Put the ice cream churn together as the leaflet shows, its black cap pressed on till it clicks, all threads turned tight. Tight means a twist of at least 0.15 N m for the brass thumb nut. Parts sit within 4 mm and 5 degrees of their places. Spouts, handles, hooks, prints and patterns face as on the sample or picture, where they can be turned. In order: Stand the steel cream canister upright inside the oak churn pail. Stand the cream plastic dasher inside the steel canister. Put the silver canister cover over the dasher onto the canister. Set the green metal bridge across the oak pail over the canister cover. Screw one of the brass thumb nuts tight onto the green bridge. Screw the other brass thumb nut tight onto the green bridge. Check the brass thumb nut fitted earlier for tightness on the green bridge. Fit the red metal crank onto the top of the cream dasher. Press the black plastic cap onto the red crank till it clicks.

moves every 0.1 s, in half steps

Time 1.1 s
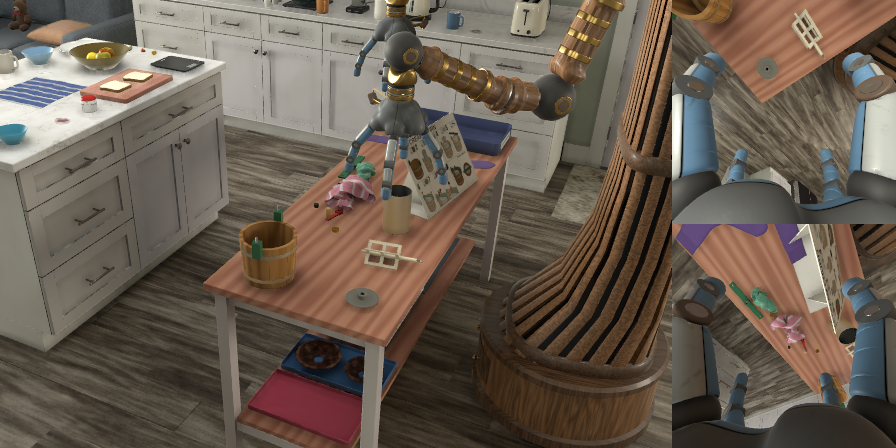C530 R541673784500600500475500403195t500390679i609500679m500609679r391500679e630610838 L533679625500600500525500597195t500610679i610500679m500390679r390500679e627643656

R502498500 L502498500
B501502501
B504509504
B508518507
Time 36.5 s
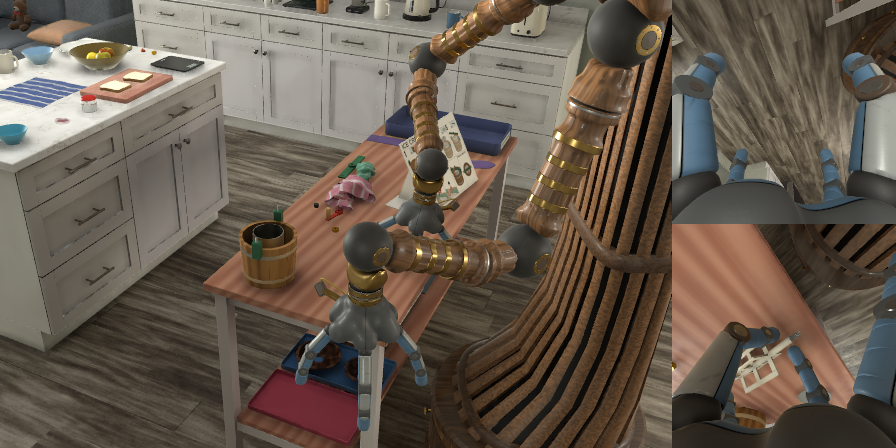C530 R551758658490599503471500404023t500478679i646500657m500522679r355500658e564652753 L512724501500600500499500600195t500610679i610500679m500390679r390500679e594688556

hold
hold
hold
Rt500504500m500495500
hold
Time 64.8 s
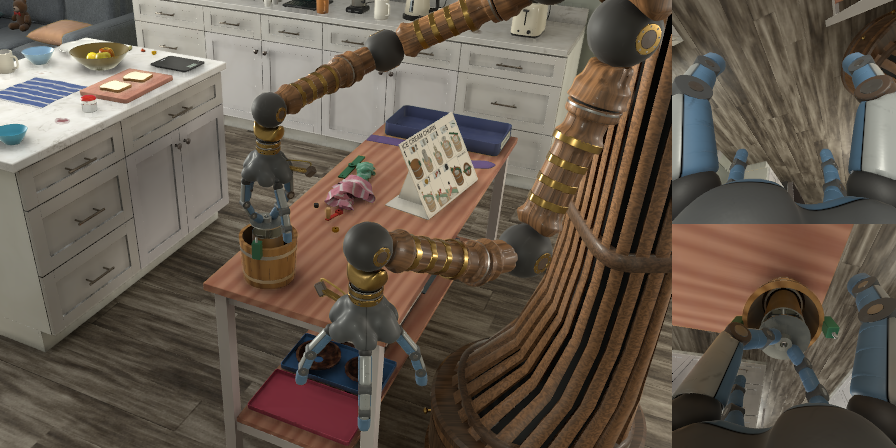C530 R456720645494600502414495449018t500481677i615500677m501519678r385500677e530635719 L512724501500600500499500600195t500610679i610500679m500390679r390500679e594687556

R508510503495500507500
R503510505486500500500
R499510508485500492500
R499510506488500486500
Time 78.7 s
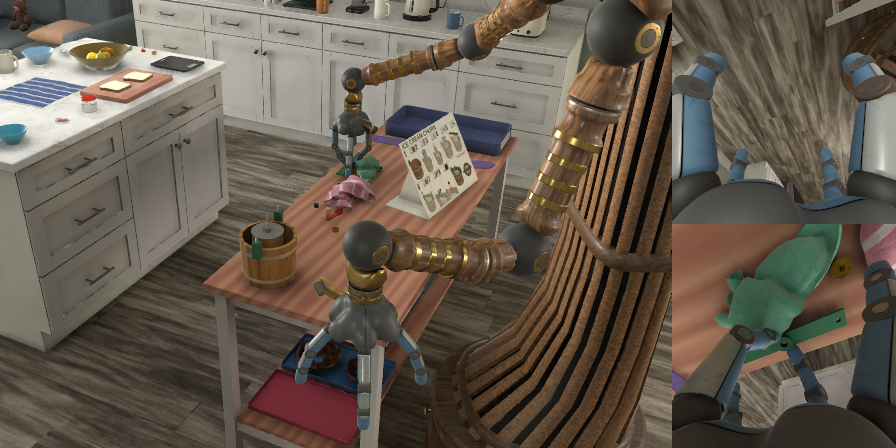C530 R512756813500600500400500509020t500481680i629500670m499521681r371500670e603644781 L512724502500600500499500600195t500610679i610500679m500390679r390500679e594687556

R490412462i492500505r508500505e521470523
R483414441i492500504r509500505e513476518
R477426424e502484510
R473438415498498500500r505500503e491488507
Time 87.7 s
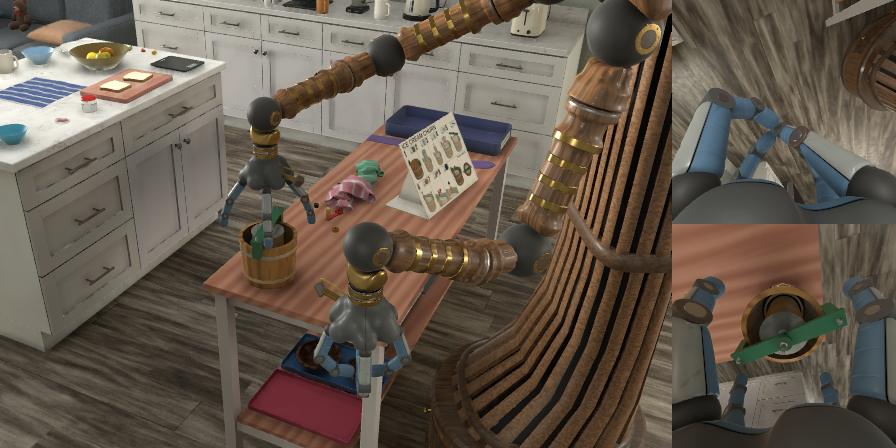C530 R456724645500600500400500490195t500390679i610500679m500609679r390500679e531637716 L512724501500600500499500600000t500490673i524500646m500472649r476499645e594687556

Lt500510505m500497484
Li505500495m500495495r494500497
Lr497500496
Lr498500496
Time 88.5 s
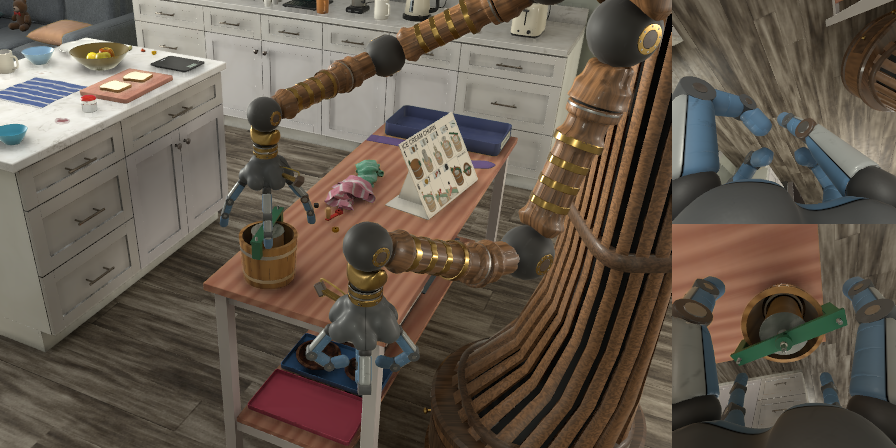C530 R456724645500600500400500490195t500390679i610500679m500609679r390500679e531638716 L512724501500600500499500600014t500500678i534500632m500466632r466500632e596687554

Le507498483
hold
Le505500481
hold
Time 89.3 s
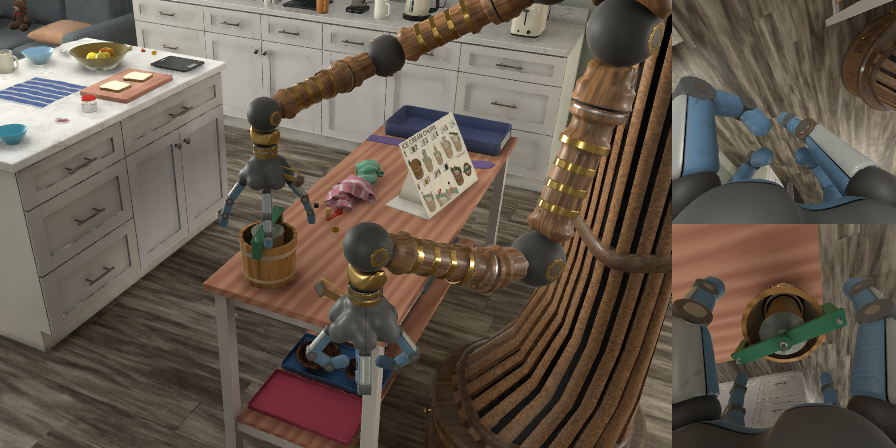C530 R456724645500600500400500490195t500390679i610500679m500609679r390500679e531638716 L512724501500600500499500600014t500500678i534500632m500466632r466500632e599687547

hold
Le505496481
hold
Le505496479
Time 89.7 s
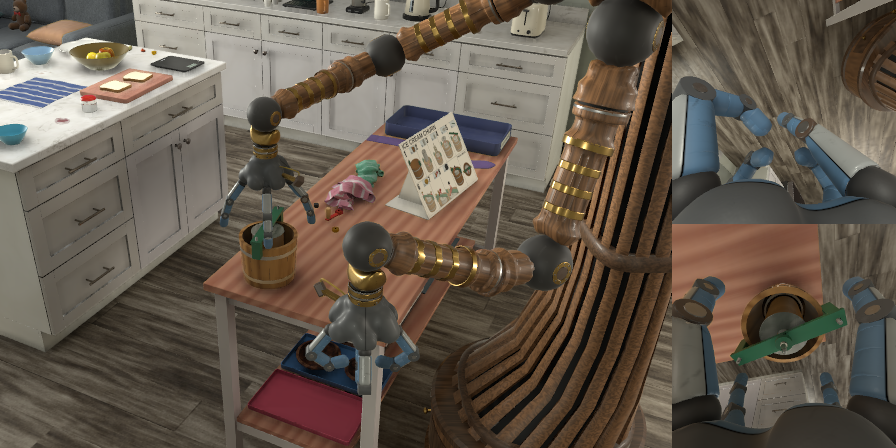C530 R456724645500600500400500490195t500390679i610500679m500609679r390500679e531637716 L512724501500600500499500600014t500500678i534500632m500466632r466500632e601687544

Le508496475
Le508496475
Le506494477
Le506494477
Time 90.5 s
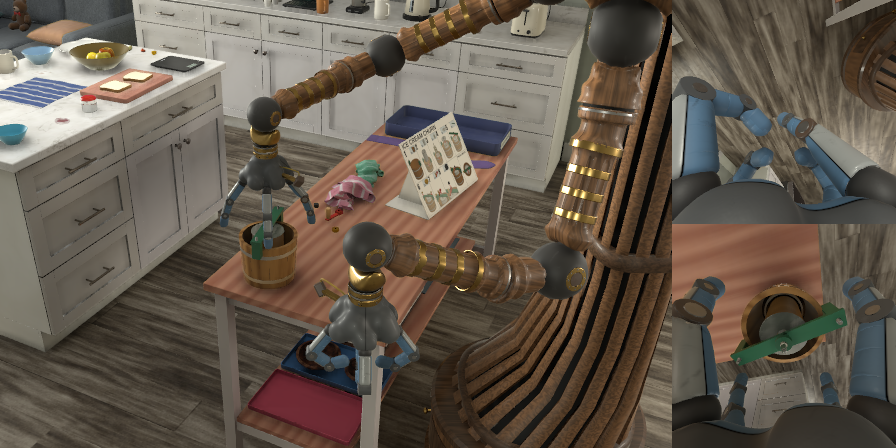C530 R456724645500600500400500490195t500391679i609500679m500609679r391500679e531638716 L512724501500600500499500600014t500500678i534500632m500466632r466500632e606685535

R504472503t500513500i488500500m500489500r512500500 L500494528503492509500e511504506
R505458505500498500500t500511500i488500500m500488500r511500500 L498492552504486513500
R508450511500496500500t500508500i489500500m500488500r511500500 L497492574507480519500
R520458527500490500500t500505500i488500500m500489500r511500500 L497492595508474524500
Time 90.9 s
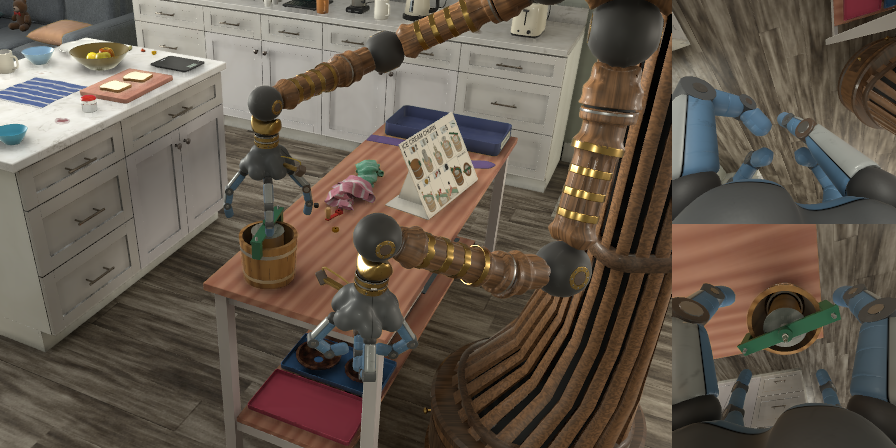C530 R457716645500600500401500489171t500404679i595500679m500595679r404500679e531635720 L511723511490599503488496599014t500500678i534500632m500466632r466500632e610689543

R533470546500482500500t500505500i488500500m500489500r511500500 L496490607512470526500
R540484555500476500500t500506500i488500500m500488500r511500500e521498560 L493492610514470528500
R541492559500474498500t500507500i488500500m500489500r511500500e523496560 L493494608514470526500
R542498557500470498500t500508500i488500500m500488500r511500500 L494496606516470527500
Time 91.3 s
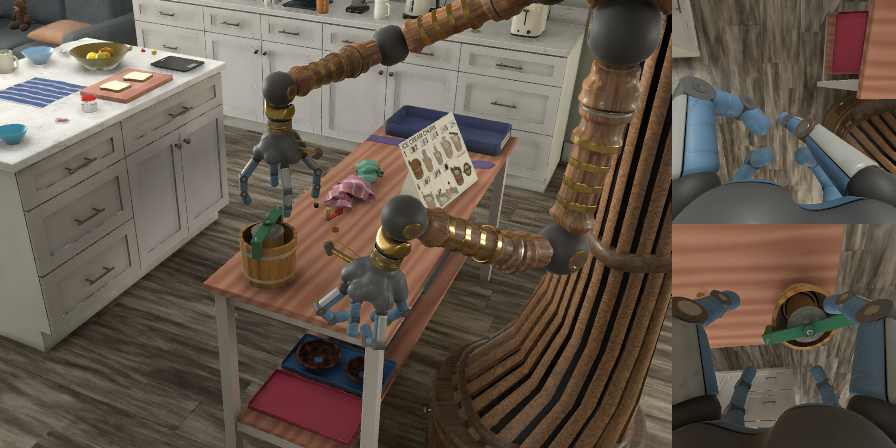C530 R465711656499600500404499472150t500412679i581500679m500581679r418500679e536635733 L509721535469595508468482593014t500500678i534500632m500466632r466500632e618693570

R542502557500468498500t500508500i488500500m500488500r511500500 L492498606518472527500e537490639
R544504555500466498500t500509500i488500500m500488500r511500500 L492500604520474525500e537480641
R542506555500466498500t500509500i488500500m500488500r511500500 L490500604520474525500
R542510555500466498500t500509500i488500500m500488500r512500500 L490502606522474526500
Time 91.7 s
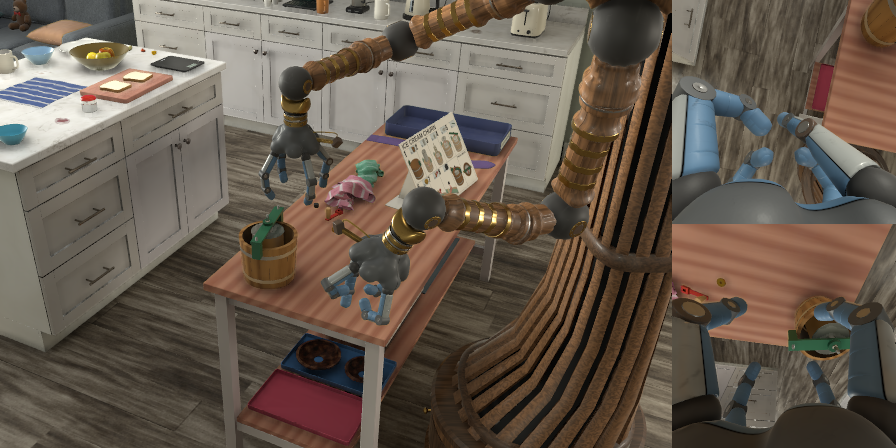C530 R474712669499600499414499448125t500423679i566500679m500567679r431500679e544636746 L506721558449585513455461580014t500500678i534500632m500466632r466500632e627689601

R544514557500464498500t500509500i488500500m500488500r512500500 L489502608524474526500
R544516557502464500500t500511500i488500500m500488500r512500500e535492550 L487504607527474524500
R542520555502464500500t500512500i488500500m500488500r513500500e535490548 L483504609529476525500
R541522551500466498500t500512500i488500500m500487500r513500500e534494542 L482506604529478525500
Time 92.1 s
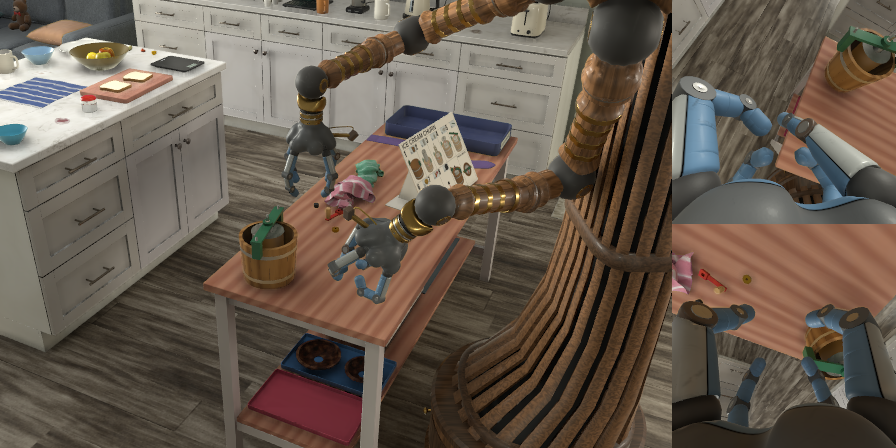C530 R483716682499600500432499427098t500435679i552500679m500553679r445500679e553635758 L501721583432571518451438561014t500500678i534500632m500466632r466500632e637677627

R537526546500468498500t500512500i488500500m500487500r513500500 L482508600527480522500e521440588
R537528546500472498500t500512500i488500500m500487500r513500500 L481508598527482520500e502432591
R537534546500474500500t500512500i487500500m500487500r513500500 L474508601529484523500e493434582
R535540546500476500500t500512500i487500500m500487500r513500500 L470510605529486523500e492444564
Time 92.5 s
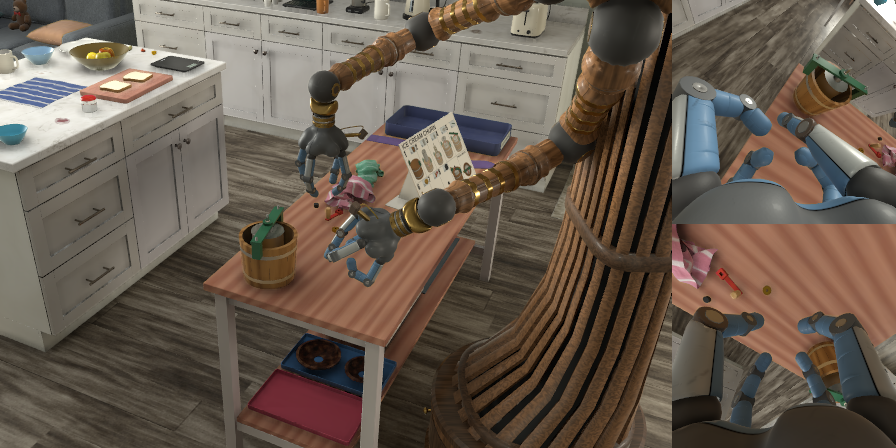C530 R491723692500600499450499413068t500451679i538500679m500538679r460500679e562634767 L496722605419555521455419539014t500500678i534500632m500466632r466500632e639663646

R534546542500478498500t500512500i493500500m500494500r512500500 L466512604529486521500e498466536
R531550537500482498500t500512500i494500499m500494499r507500499 L460512599529488519500e501490508
R526556530502486500500t500512500i496500499m500496499r505500499 L453516594526492518500e503516482
R521560523502490500500t500501500r504500499 L448516585522494516500e495532469
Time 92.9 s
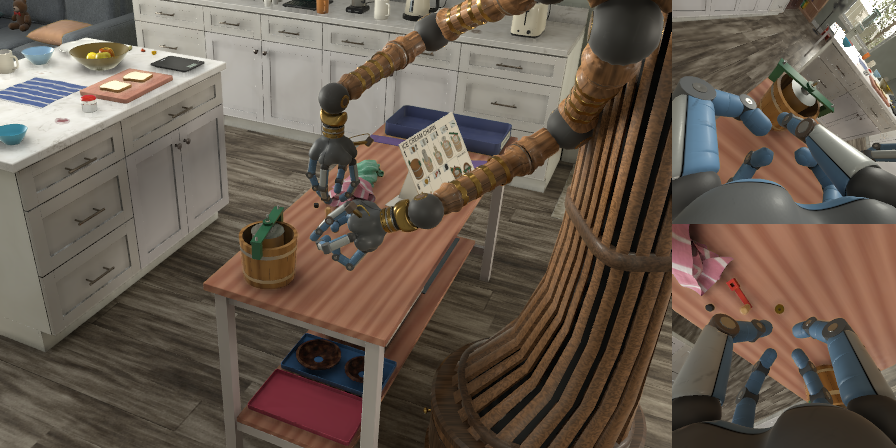C530 R497735701500600500463500407044t500466679i530500679m500530679r471500679e569636771 L486724628410538523465408516014t500500678i534500632m500466632r466500632e639660650

R515562519500494500500t500503498i491500497m500491497r509500497 L447518567517496511500e480530473
R510556512500496500500t500504500i499500500m500499500r501500500 L454514550509498505500e471522479
R505542505t500505499i498500499m500497499r503500499 L467510529504500503500e474514486
R504526501t500507498i493500497m500493497r507500497 L480504513e479510491
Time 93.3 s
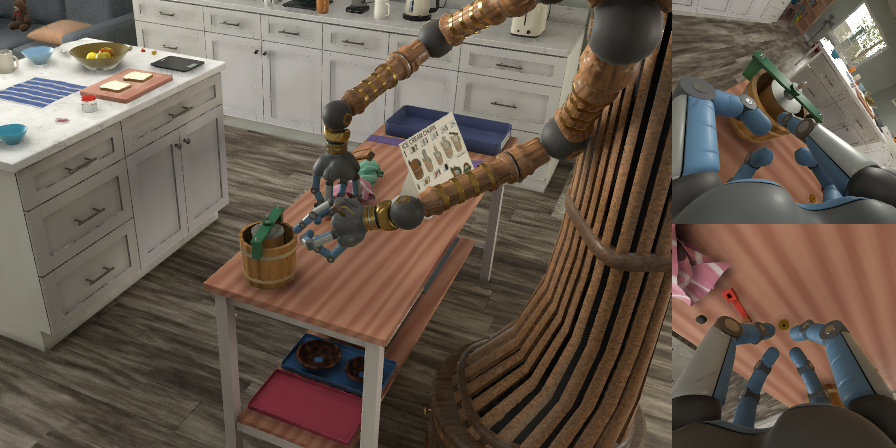C530 R499747704501600500467500406035t500470678i525500678m500525678r475500678e571640770 L476727640408532523469405507014t500500678i534500632m500466632r466500632e635664646

Rt500502500i502500501m500502501r497500501 L491502503500502502500e488506496
Rt500502500i499500500m500499500r501500500
Rt500497502i506500503m500506503r493500503
R502498498t500500501 L502498498
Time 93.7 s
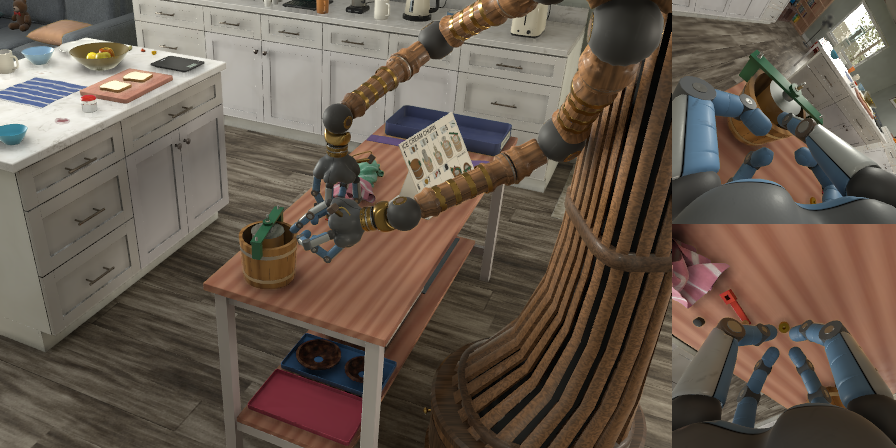C530 R500749704500600500467500406032t500472678i524500678m500524678r476500678e572641770 L475728640408531523470405508014t500500678i534500632m500466632r466500632e633665645

Rt500500501r496500501
hold
R501498496 L503496496
hold
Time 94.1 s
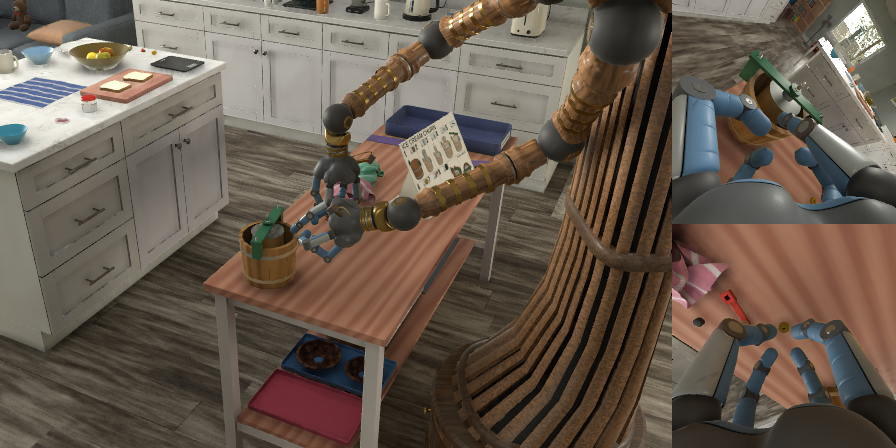C530 R500749704500600500467500406035t500472679i527500679m500527679r472500679e571641769 L475728640408531523470405508014t500500678i534500632m500466632r466500632e634665645

R501498496
hold
R502498498
R502500498
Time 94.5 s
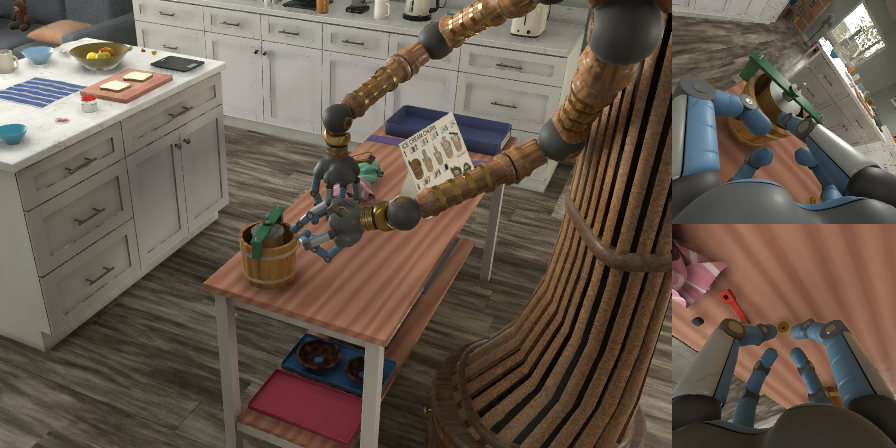C530 R500749704500600500467500406035t500472679i527500679m500527679r472500679e571641769 L475728640408531523470405508014t500500678i534500632m500466632r466500632e634665645

R502512498
R502528500
R502542500500498502500
R500550498
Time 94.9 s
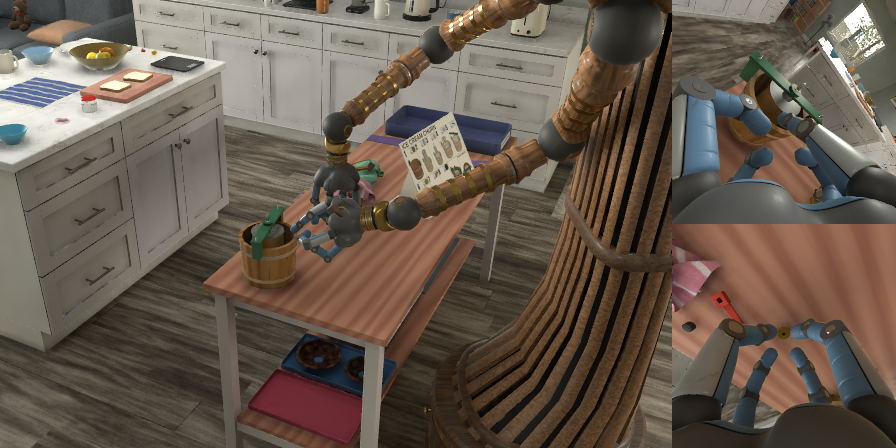C530 R500756704500600500467500405035t500472679i527500679m500527679r472500679e572644767 L475728640408531523470405508014t500500678i534500632m500466632r466500632e634665645

R502544498
R502532498
R502516500
hold
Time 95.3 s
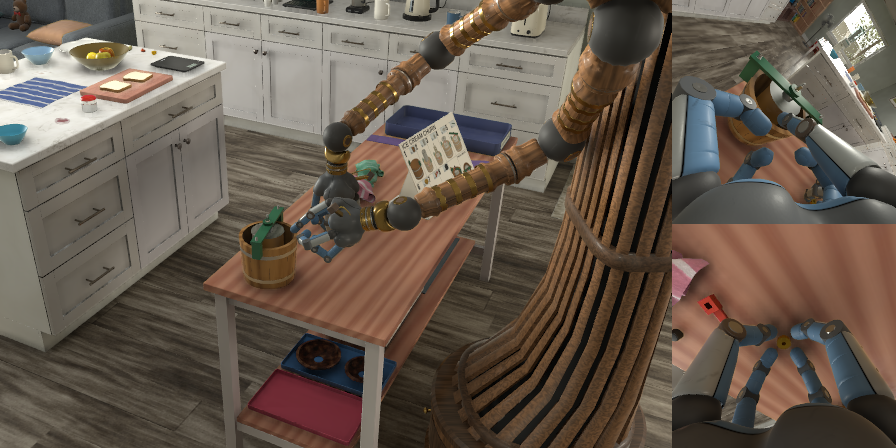C530 R500762704500600500467500405034t500473679i527500679m500527679r472500679e572647765 L475727640408531523470405508014t500500678i534500632m500466632r466500632e633665645

hold
Rt500501500i498500500m500498500r501500500 L500508498
Rt500505500i495500500m500495500r505500500 L500516498
L502516498
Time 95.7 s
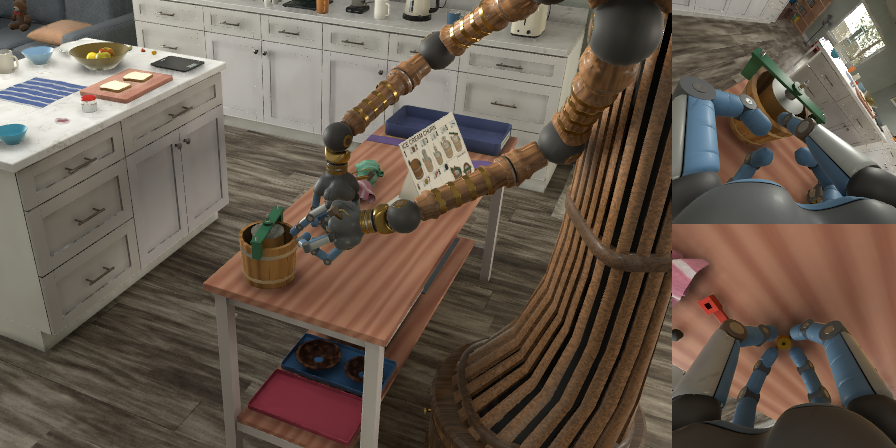C530 R500762704500600500467500405032t500474679i526500679m500526679r473500679e572647765 L475729640408531523470405508014t500500678i534500632m500466632r466500632e633666644

R500502498t500505500i495500500m500495500r505500500 L502510498
Rt500505500i495500500m500495500r505500500 L501508496
Rt500505500i495500500m500495500r505500500 L500508498
Rt500505500i495500500m500495500r505500500 L502506498
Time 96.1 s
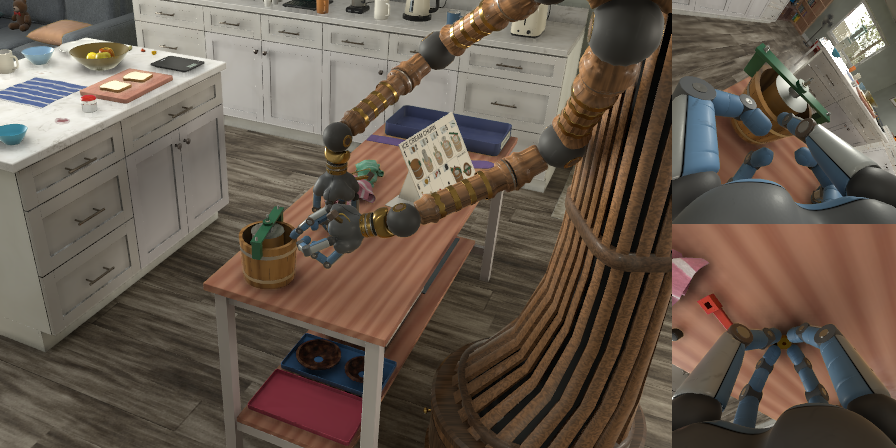C530 R499762704500600500467499405019t500481679i520500679m500520679r479500679e572647765 L475732640408531523470405508014t500500678i534500632m500466632r466500632e633667642

Rt500505500i495500500m500495500r505500500
Rt500499500i499500500m500499500r505500500
Rt500502498i496500498m500496498r503500498
Rt500505496i492500495m500492495r507500495
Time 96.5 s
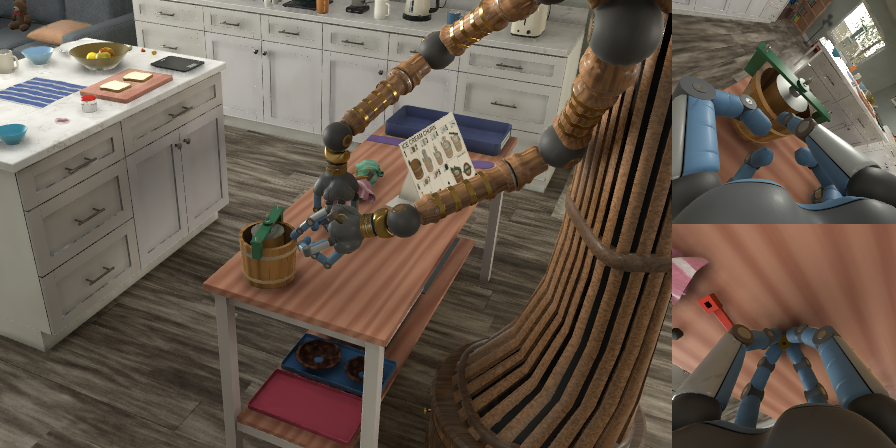C530 R499762704500600499467499405016t500482679i518500679m500518679r482500679e572647765 L475732640408531523470405508015t500500679i534500632m500466632r466500632e633668642

R504496499t500509495i487500493m499488493r510500493
R502486498t500509496m500488494r511500494 L500500498
R500474498
R500462498 L502502498
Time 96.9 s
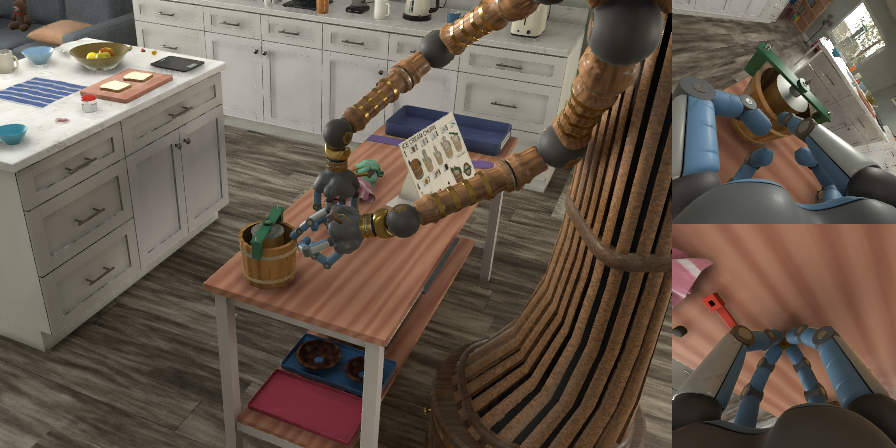C530 R499760704500600499467499405014t500483678i517500679m500518679r483500678e572647766 L475732640408531523470405508015t500500679i534500632m500466632r466500632e633668642

R499444494502498500500m500488494e488472514
R494426487502492500500e479460517
R487412478500482498500e470454513
R482406471500472498500e460448508
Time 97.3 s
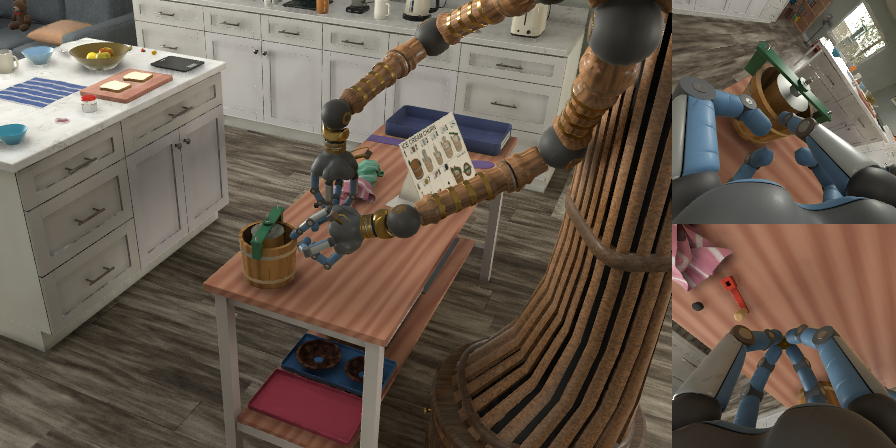C530 R497742701500600500477500403014t500483679i517500679m500518679r483500678e568639769 L475733640408531523470405508016t500501679i534500632m500466632r466500632e633668641

R476406462500458500500e447442500 Lt500498499
R469412453500448500500
R464418446500440498500
R461424441500434498500 Lt500497499
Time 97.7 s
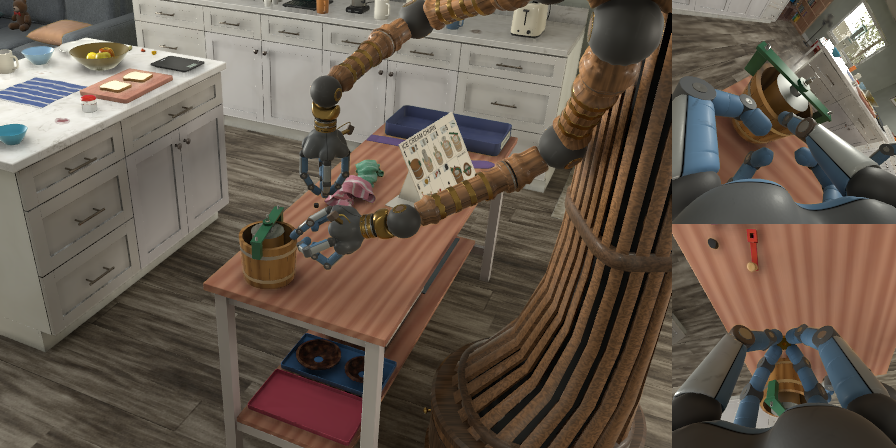C530 R490723690500600500518500402014t500483679i517500679m500518679r483500678e556626768 L475733640408531523470405508016t500501679i534500632m500466632r466500632e633668641

R459432439500428500500
R459440435498426500500e435446460
R460448433500428500500e437450452 Lt500499499
R458452433500428500500e440456446 Lt500497498
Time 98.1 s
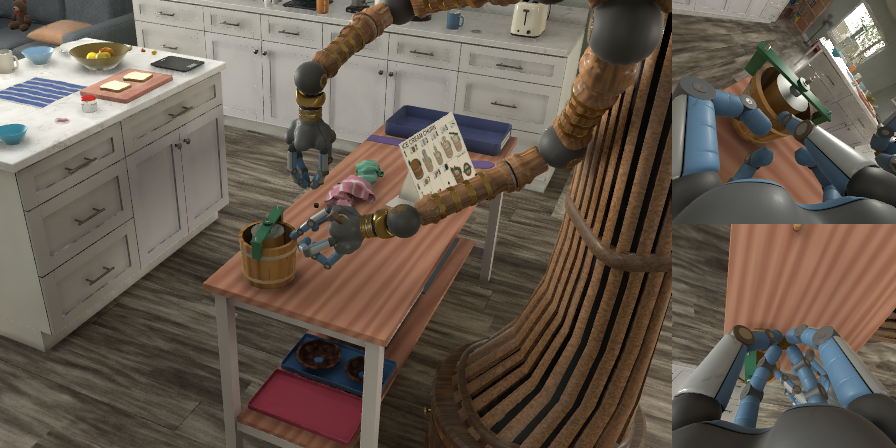C530 R481711676500600500567500426014t500483679i517500679m500518679r483500678e541614758 L475733640408531523470405508016t500501679i534500632m500466632r466500632e633668641

R458458433500426500500e446466443 Lt500498498
R456464432500426500500e451470440 Lt500497498
R456470428500426500500e452476432
R455476424498428502500e454480428
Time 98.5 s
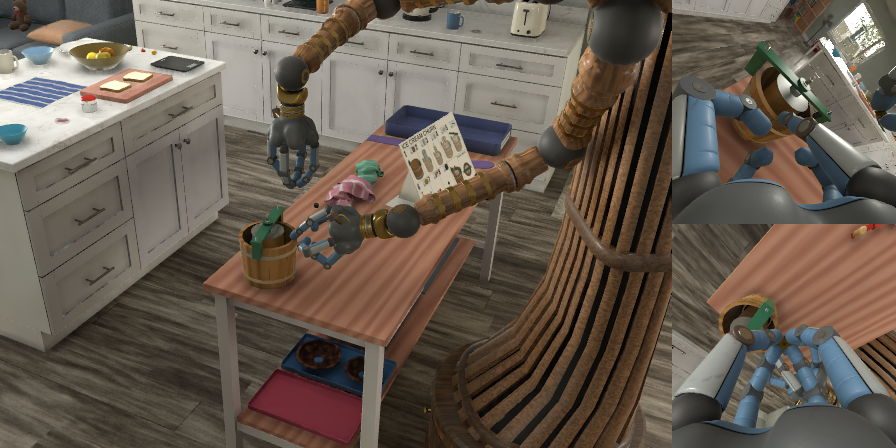C530 R471704661500600500597500474014t500483679i517500679m500518679r483500678e529606745 L475733640408531523470405508016t500501679i534500632m500466632r466500632e633668642

R453484422498428502500e456484420
R452488418500428502500
R453500412500432502500 Lt500496498
R451512411500440502500
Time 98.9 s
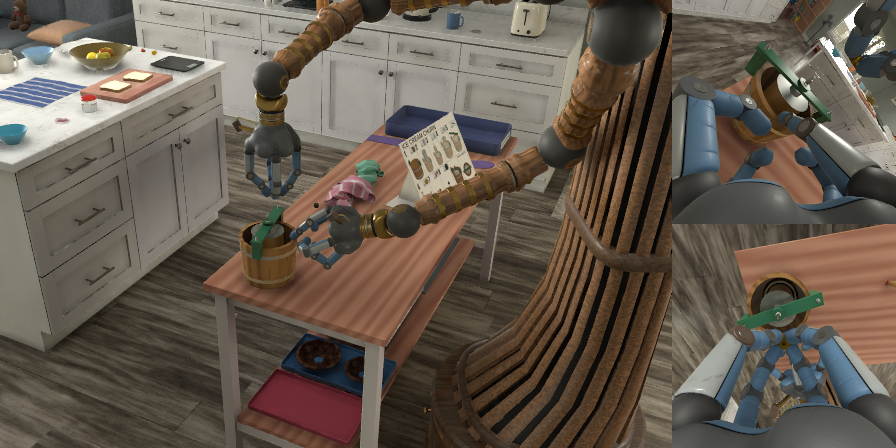C530 R459703643501600500597499526014t500483679i517500679m500518679r483500678e521604726 L475733640408531523470405508015t500501679i534500632m500466632r466500632e634668642

R457528414500456502500
R464542420500472502500e484524394
R473552437
R485554455499498504500
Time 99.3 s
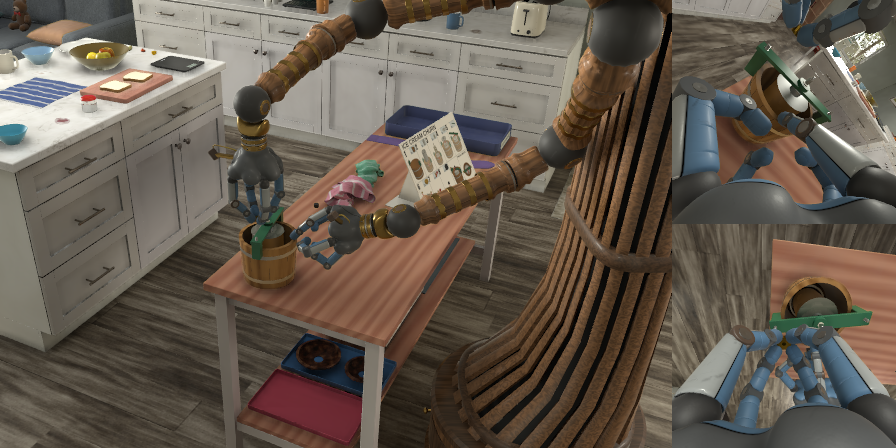C530 R452713627501600500590499543014t500483679i517500679m500517679r483500678e517609703 L475733640408531523470405508015t500501679i534500632m500466632r466500632e634668642

R494544473 Lt500496498
R500528486
R501512496
Rm501488493r510500495
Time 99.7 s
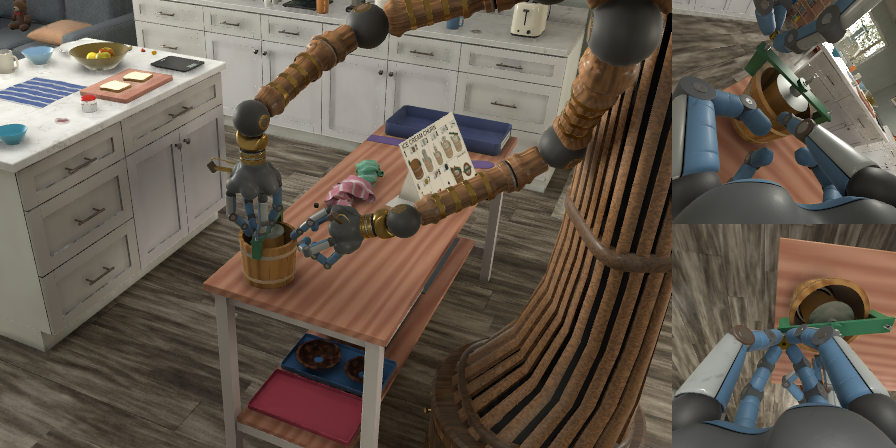C530 R451718624500600500590500543014t500483679i517500679m500517679r483500678e518613697 L475732640408531523470405508015t500500679i534500632m500466632r466500632e634668642

hold
Lt500496498
R502500498
R502504498
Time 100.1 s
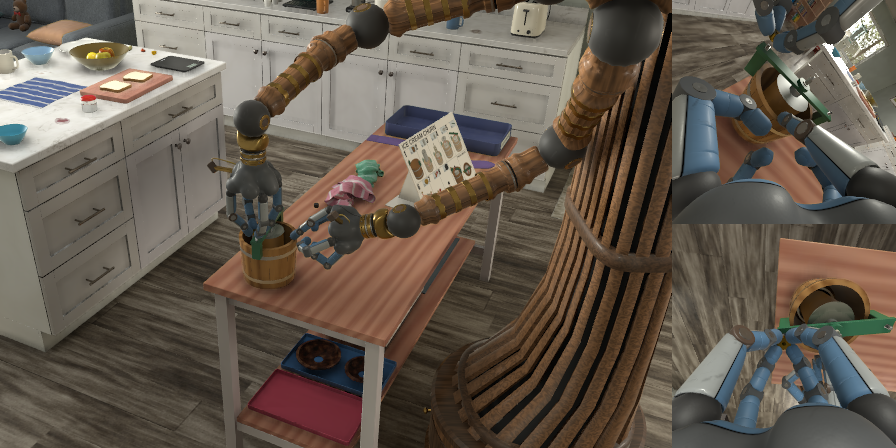C530 R451718624500600500590501543014t500483679i517500679m500517678r483500678e518614698 L475732640408531523470405508015t500500679i534500632m500466632r466500632e634668642

R502506498
R502506498
R502506498
R502508498
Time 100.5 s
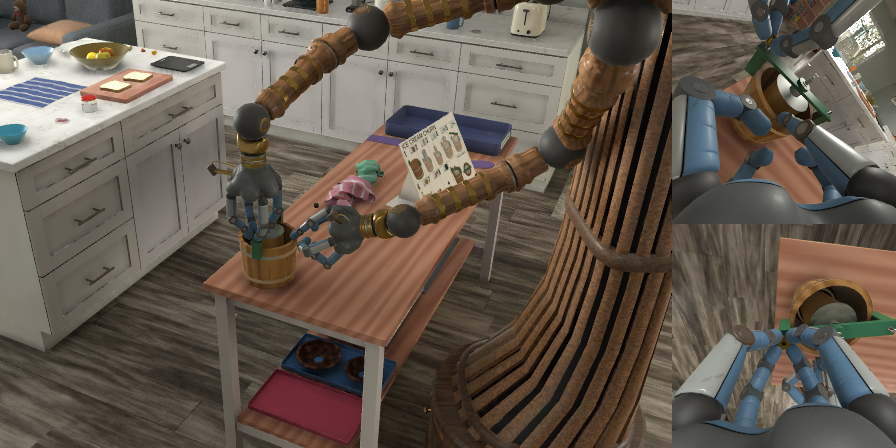C530 R451720624500600500590500543014t500483679i517500679m500517678r483500678e518615697 L475732640408531523470405508015t500500679i534500632m500466632r466500632e634668642

R502508498
R502506498
R502506498
hold
hold
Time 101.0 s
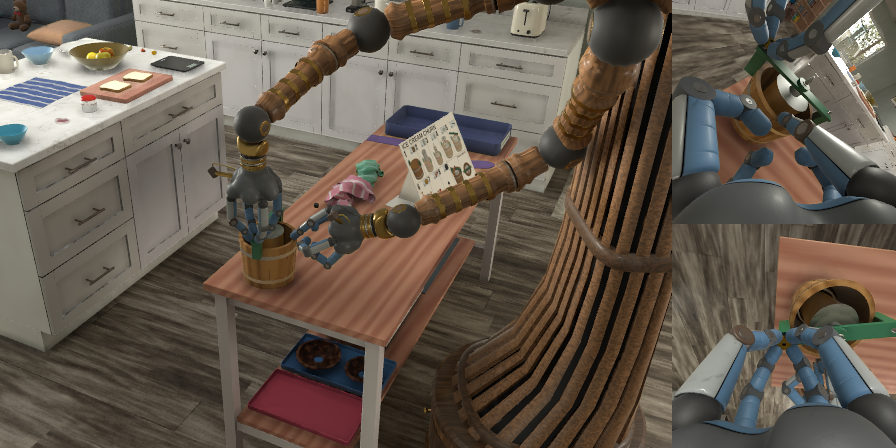C530 R451722624500600500590501543014t500483679i517500679m501517678r483500678e518616696 L475732640408531523470405508015t500500679i534500632m500466632r466500632e634668642

R502502498500518500500t500509495i487500493m500487493r511499494 Lt500497497
R502502498500540500500t500510494i486500492m500486492r512499493e498500490
R502502498500566500500i485500492m500485492e502512490 Lt500496497
R502502498500586500500r512499494e515552492 Lt500495497
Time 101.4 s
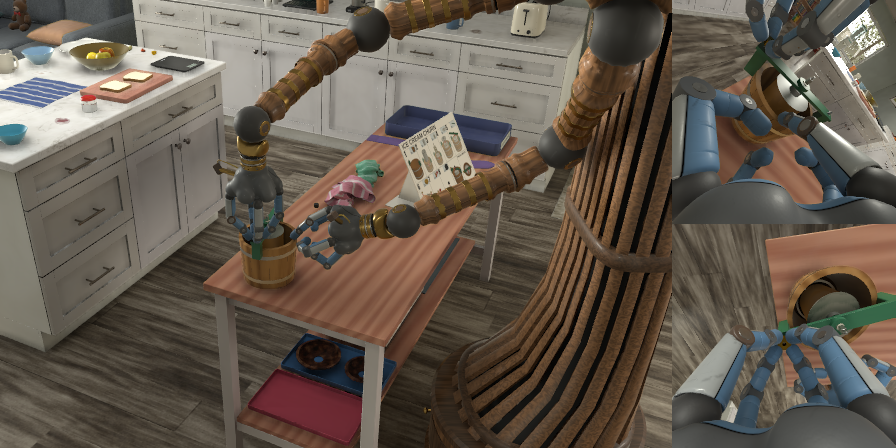C530 R451722624500600500599500515014t500484678i517500678m501517678r483500678e518616696 L475733640408531523470405508016t500501678i534500632m500466632r466500632e633668642

R503502496500594500500e531582493
R502502498500598500500e537586485
R504502499500600500500 Lt500494497
R504502499502600500500
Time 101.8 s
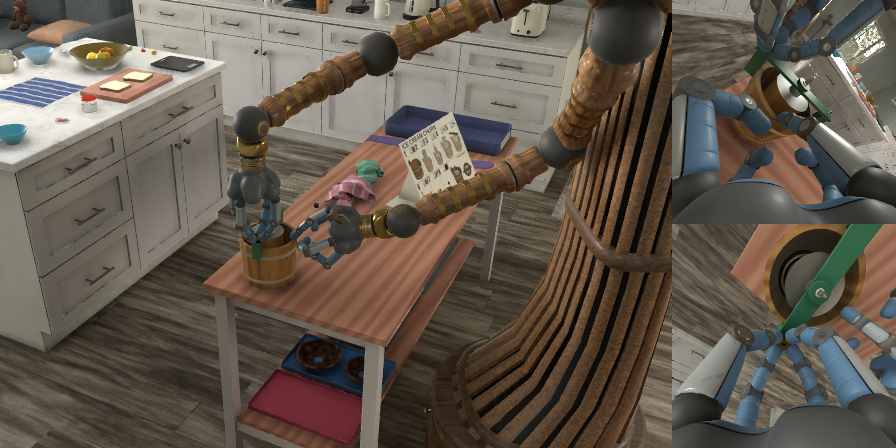C530 R451722624500600499584499446014t500483678i517500679m501517678r483500678e525631696 L475733640408531523470405508015t500500678i534500632m500466632r466500632e633668642

R502502498502598500500 L502500498
R502502498500598500500
R502502498500600502500
R502502498502600500500 Lt500495498
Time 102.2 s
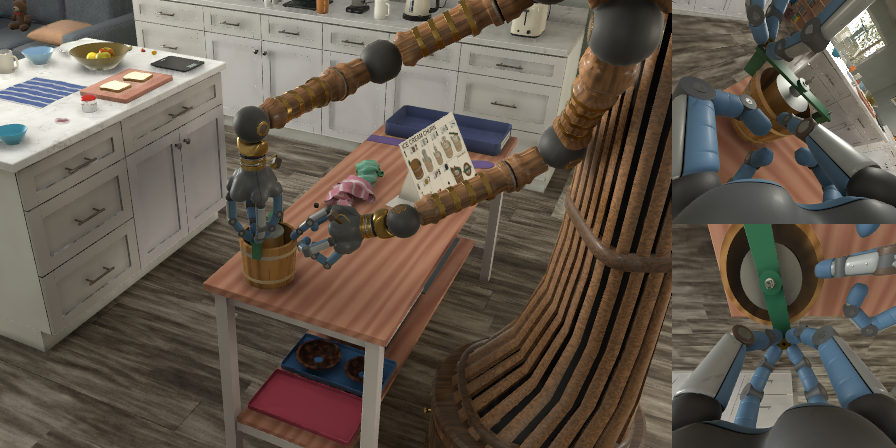C530 R451722624500600500534499406014t500483678i517499679m501517678r483500678e527636694 L475732640408531523470405508014t500500678i534500632m500466632r466500632e633668642

R502502498500600500500
R502502498500598500500 Lt500496498
R502502498500598500500e506512487
R502502498502600500500i485501492m499486493
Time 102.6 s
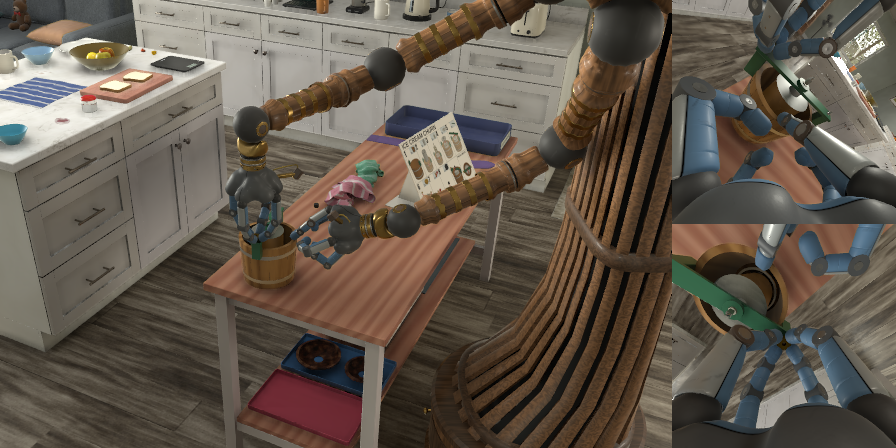C530 R451722624500600500461500408014t500483678i517499678m501517678r483500678e529639692 L475732640408531523470405508014t500500679i534500632m500466632r466500632e634668642

R502502498502600500500 Lt500497498
R502502498500598500500 Lt500496497
R502502498500598502500e508512489
R502502498500600502500
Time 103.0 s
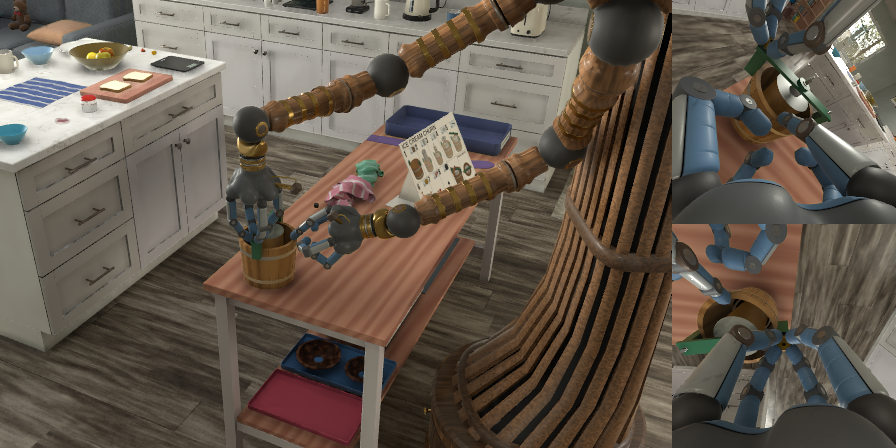C530 R451722624500600500405500468014t500483678i517500678m500517678r483500678e531643690 L475732640408531523470405508015t500500679i534500632m500466632r466500632e633668641

R502502498500600500500
R502502498500600500500
R502502498500598500500e506512485
R504502499500598500500
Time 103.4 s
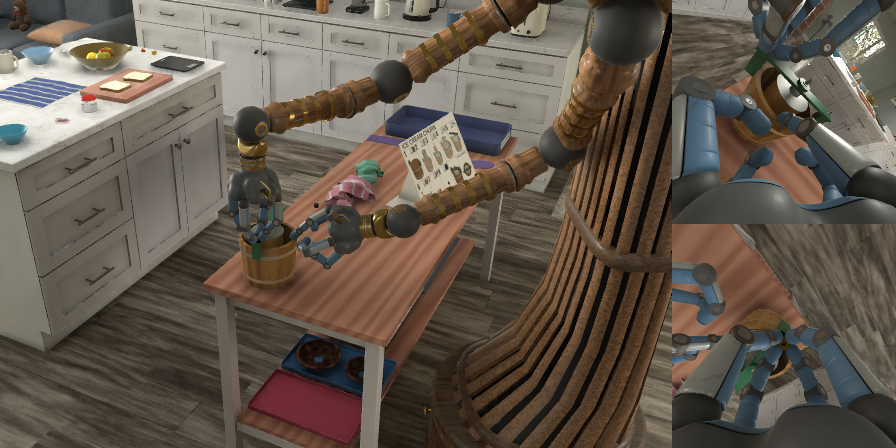C530 R451722624500600499409501541014t500483678i517500678m500517679r483500678e534646688 L475732640408531523470405508015t500500678i534500632m500466632r466500632e633668642

R502502498502600500500
R502502498502600500500
R504502499500600502500e506510485
R505502497500600502500
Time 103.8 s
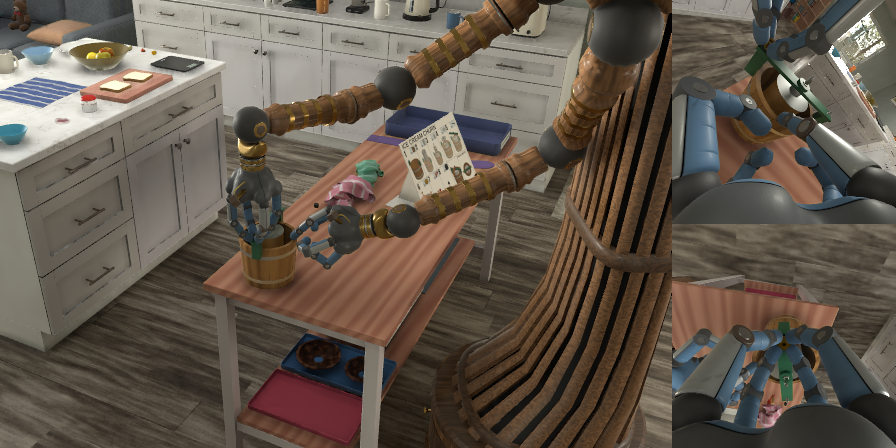C530 R451722624500600500453500588014t500483678i517500678m500517679r483500678e536649685 L475732640408531523470405508015t500500678i534500632m500466632r466500632e633668642

R502502498500602500500
R502502498500602500500 Lt500496498
R502500498502604500500i486499492m501485492r513500493e507508481
R502500498502592500500
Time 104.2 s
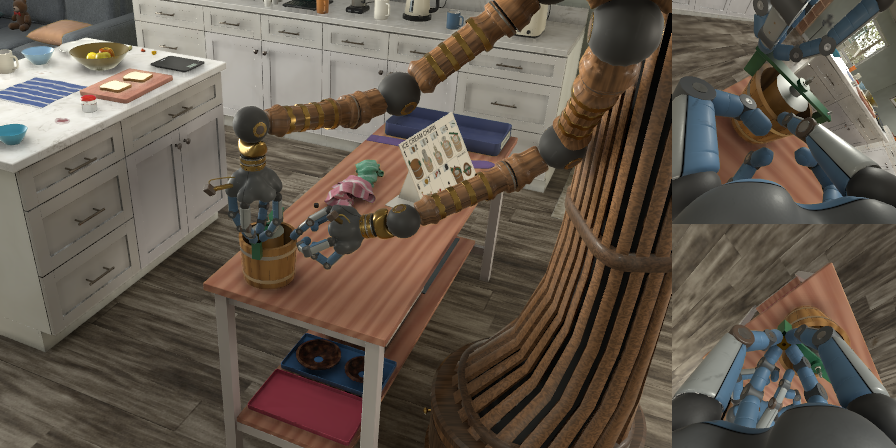C530 R451722624500600500537500593014t500483678i517500678m500517679r483500678e538652681 L475732640408531523470405508015t500500679i534500632m500466632r466500632e633668642

R502502498500552502500
hold
hold
hold
R502500498500498500500t500506497i491500495m500490495r508499496
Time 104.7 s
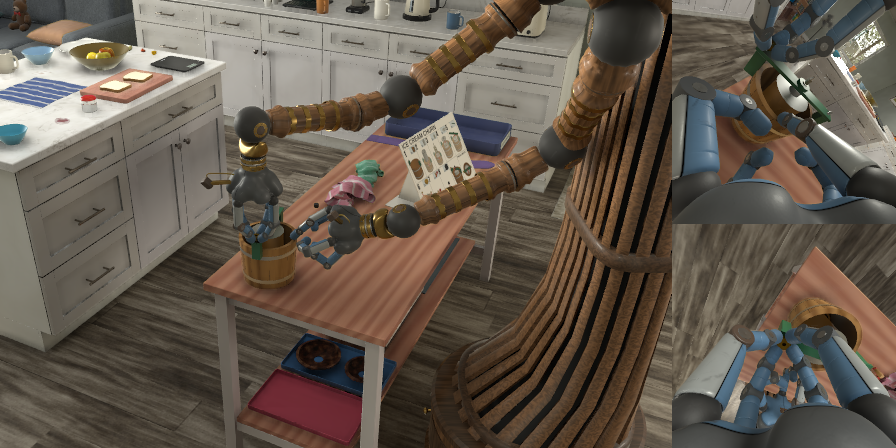C530 R451722624500600500557500582014t500483678i517500678m501517679r483500678e539653680 L475732640408531523470405508015t500500679i534500632m500466632r466500632e633668642

R502500498500490500500t500501499i498500499m500498499r502500499
R502500498500466500500t500499500i501500500m500501500r499500500
R502498498500438500500t500499500i501500500m500501500r498500500
R500500500500416500500t500498500i502500500m500502500r498500500e484482512
